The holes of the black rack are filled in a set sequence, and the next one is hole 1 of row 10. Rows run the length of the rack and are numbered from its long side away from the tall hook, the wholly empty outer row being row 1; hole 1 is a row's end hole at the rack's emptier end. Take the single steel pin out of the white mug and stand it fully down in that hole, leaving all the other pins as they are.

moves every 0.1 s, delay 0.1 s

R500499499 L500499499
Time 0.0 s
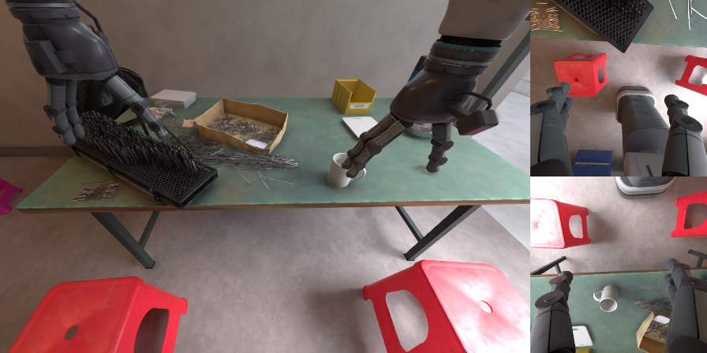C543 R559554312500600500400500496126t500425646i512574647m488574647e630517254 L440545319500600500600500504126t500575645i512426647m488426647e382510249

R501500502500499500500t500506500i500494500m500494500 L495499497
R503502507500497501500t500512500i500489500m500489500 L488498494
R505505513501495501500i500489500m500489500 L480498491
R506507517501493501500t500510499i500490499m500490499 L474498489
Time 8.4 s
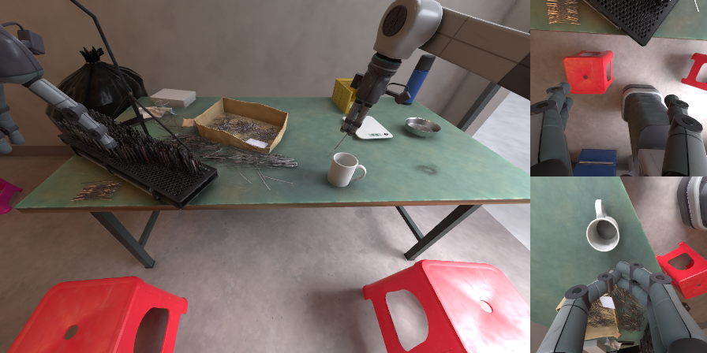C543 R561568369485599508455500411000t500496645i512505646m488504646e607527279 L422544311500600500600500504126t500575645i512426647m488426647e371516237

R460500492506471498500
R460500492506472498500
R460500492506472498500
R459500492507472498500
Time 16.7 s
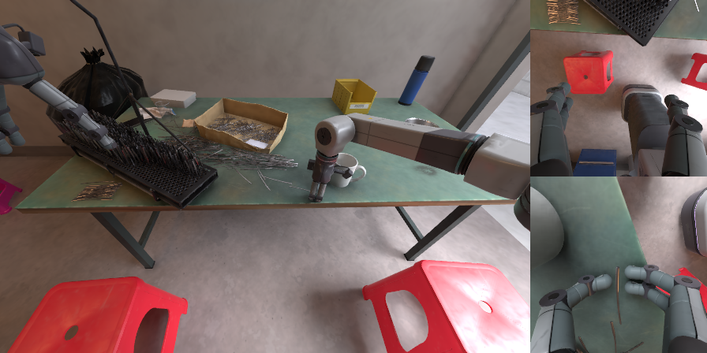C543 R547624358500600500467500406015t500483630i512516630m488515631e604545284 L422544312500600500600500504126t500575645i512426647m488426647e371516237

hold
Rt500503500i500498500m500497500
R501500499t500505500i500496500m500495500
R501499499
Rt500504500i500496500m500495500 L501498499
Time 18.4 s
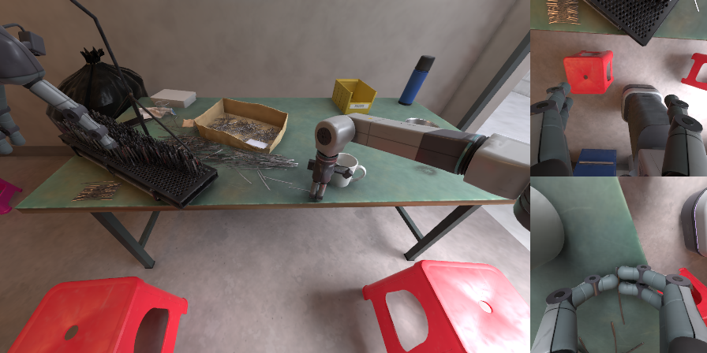C543 R548624358500600500467500406000t500491629i512507630m488507630e604545284 L422544312500600500600500504126t500575645i512426647m488426647e371516237

R500491498
R500488499
R501488499
R501484499
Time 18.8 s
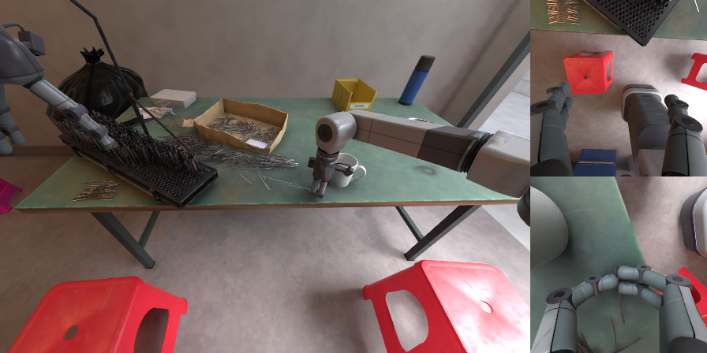C543 R547621358500600500467500406000t500491629i512507630m488507630e604544284 L422544312500600500600500504126t500575645i512426647m488426647e371516237

R500478499
R500468499
R500459499
R500451499e494480499
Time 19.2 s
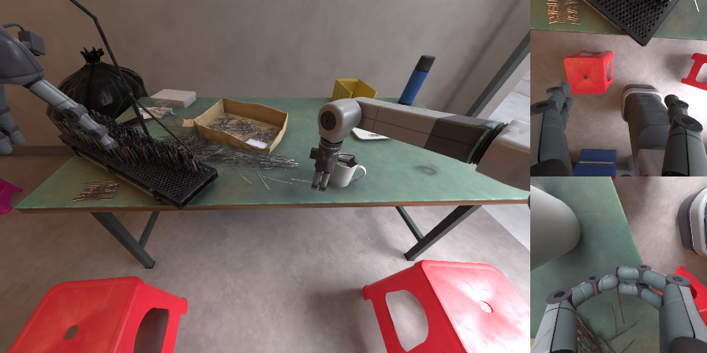C543 R547611358500600500467500405000t500491629i512507630m488507630e605541283 L422544312500600499600500504126t500575645i512426647m488426647e371516237

R500448499
R500450499
R501457499
R501473499
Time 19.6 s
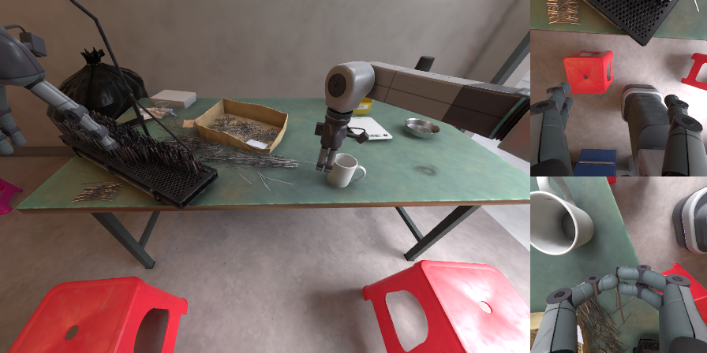C543 R547591358500600500467500406000t500491629i512507630m488507630e604532282 L422545312500600500600500504126t500575645i512426647m488426647e371516238

hold
hold
hold
R500499499
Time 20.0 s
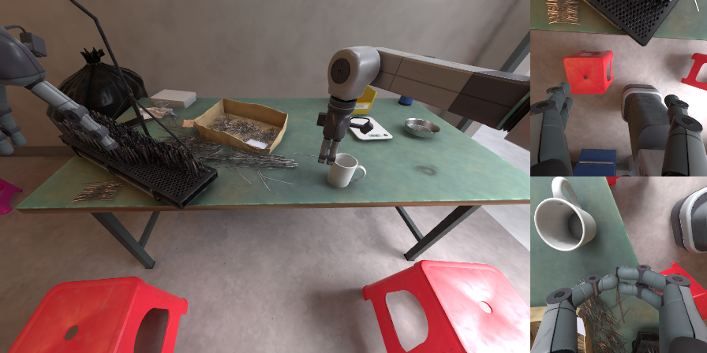C543 R547587358500600500467500405000t500491629i512507630m488507630e604530282 L422545312500600499600500504126t500575645i512426647m488426647e371516237

hold
Re495506505
Re497514506
Re498520507
R501498499e498520506
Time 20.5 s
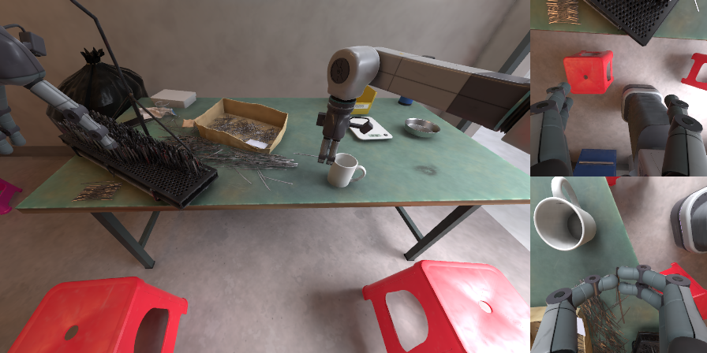C543 R547587358500600500467500405000t500491629i512507630m488507630e604532282 L422544312500600500600500504126t500575645i512426647m488426647e372516237

R500498499501499500500e497515505
R495497498503497499500e497509503
R490497497506493499500
R484497497509489499500
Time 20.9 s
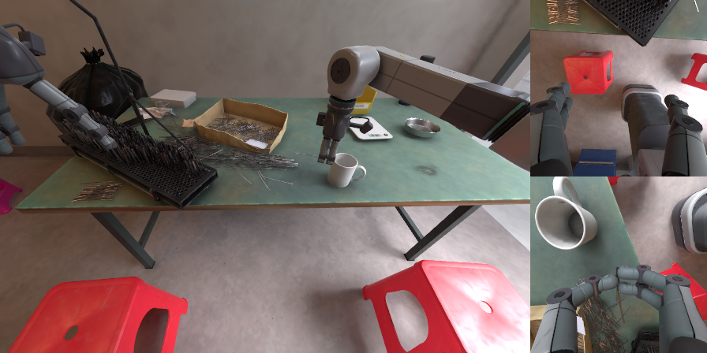C543 R547586358500600502469501405000t500491629i512507630m488507630e605537283 L422544312500600500600500504126t500575645i512426647m488426647e371516237

R479496498512486499500
R474495497515484498500
R470495496517482497500
R469494496518480495500
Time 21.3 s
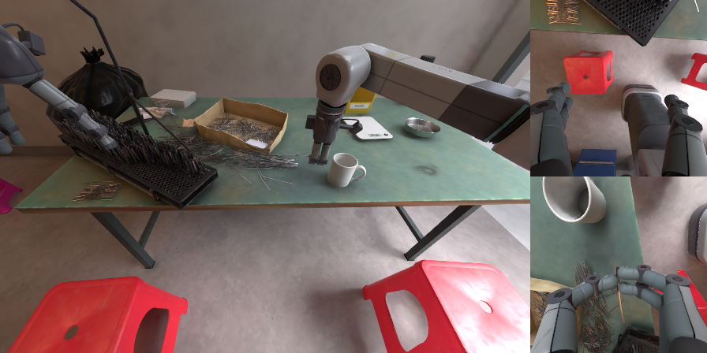C543 R538585358500598518487518402000t500491629i512507630m488507630e606536282 L422544312500600500600500504126t500575645i512426647m488426647e371516237

R468495497519480494500
R467496497519480493500
R467496496519481491500
R467495497519482490500
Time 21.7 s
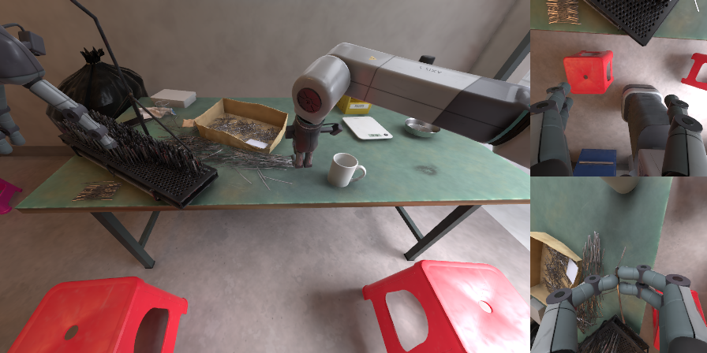C543 R525584358500590543517543411000t500491629i512507630m488507630e605534282 L422544312500600499600500504126t500575645i512426647m488426647e372516237

R466495496519482489500e481488505
R467495497519483487500
R467495497520484486500
R467496497519485485500
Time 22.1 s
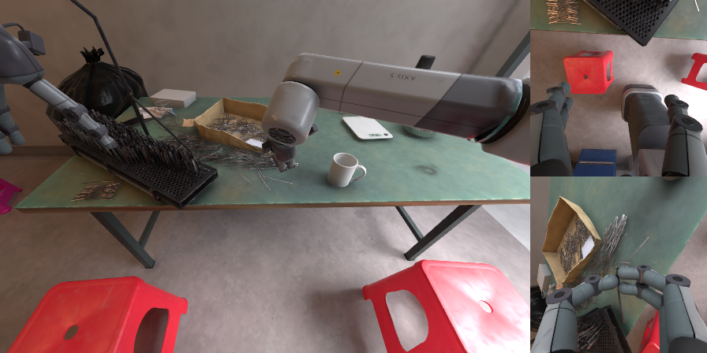C543 R511582357499575566546559433000t500491629i512507630m488507630e598528283 L422544312500600499600500504126t500575645i512426647m488426647e372516237

R468496497519486484500
R468495497519488483500
R468496497519489483500
R468496497519490482500
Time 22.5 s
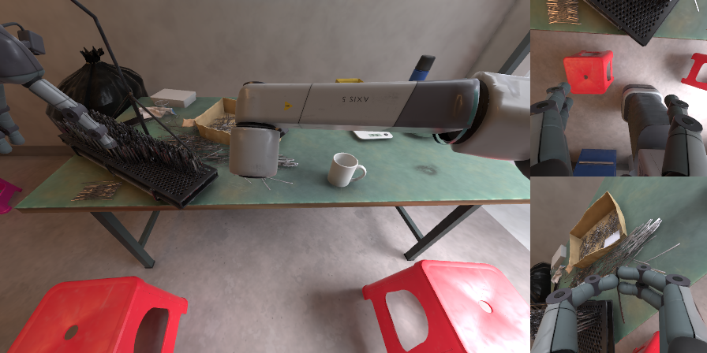C543 R498580357499557582568561459000t500491629i512507630m488507630e586524286 L422544312500600500600500504126t500575645i512426647m488426647e372516237

R467496497520491481500e454492502
R468496498520493481500e451493500
R468496498519494481500
R467496498519495480500
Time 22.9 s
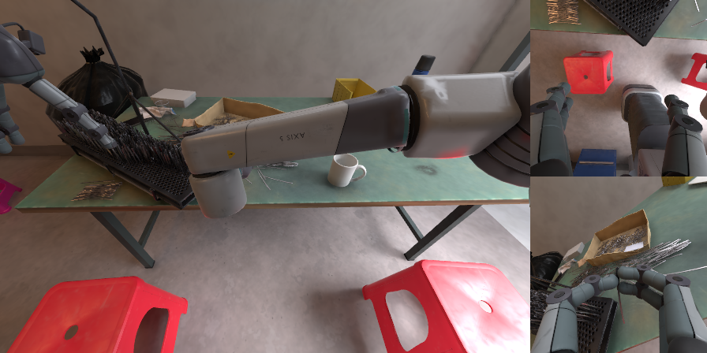C543 R483579357499530595588545487000t500491629i512507630m488507630e568520286 L422544312500600499600500504126t500575645i512426647m488426647e372516237

R465497498519497480500t500502499i500499500m500496497
R461496499516498483500
R458498500511499488500
R465504504506500494500
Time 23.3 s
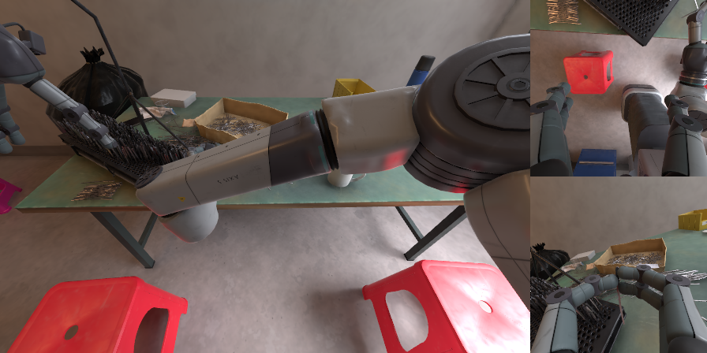C543 R468577356498505600598521501000t500491629i512507630m488507630e547521284 L422544312500600499600500504126t500575645i512426647m488426647e372516238

R474510507
R486512506e486524502
R495510503
R499506500t500503498m500497499
